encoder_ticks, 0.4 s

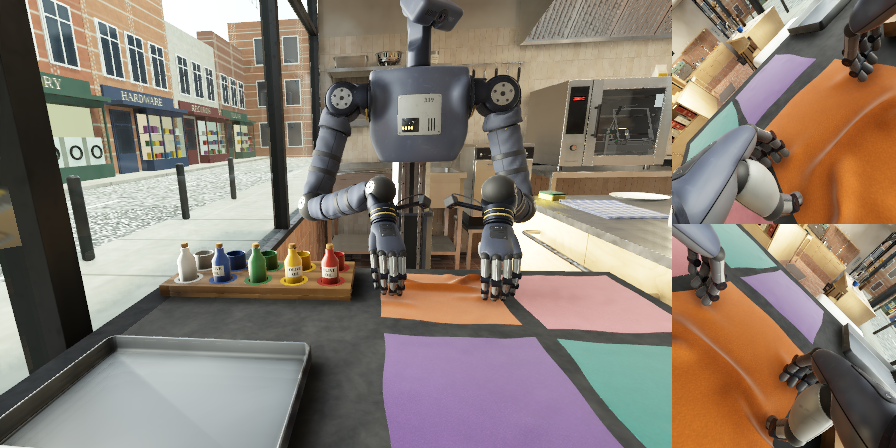R joints 10 18 -39 113 -1 -76 36, 467 -82 16, 3 0 -100, 99 14 3, 48, tips 15 15 124, 21 78 125, 4 78 125, -12 79 122, -28 81 109. L joints 5 14 -25 113 5 -73 17, 476 113 16, 3 -1 -100, -97 23 -3, 48, tips 15 -15 125, 21 -78 125, 4 -79 126, -12 -79 122, -28 -81 109. Torso joints 789. Base. Camera 1192 -116 325, -97 -12 -23, -12 99 -2
2163,2258,1608,3329,2038,1181,2452,48,15,15,124,21,78,125,4,78,125,-12,79,122,-28,81,109,2100,2211,1763,3329,2105,1217,2236,48,15,-15,125,21,-78,125,4,-79,126,-12,-79,122,-28,-81,109,789,0,0,2048

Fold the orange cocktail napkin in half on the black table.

2177,2261,1601,3310,2046,1191,2458,33,15,19,124,21,75,125,4,76,125,-12,72,122,-28,75,109,2111,2207,1763,3311,2108,1223,2234,33,15,-19,124,21,-76,125,4,-77,125,-12,-72,122,-28,-75,109,788,0,0,2048
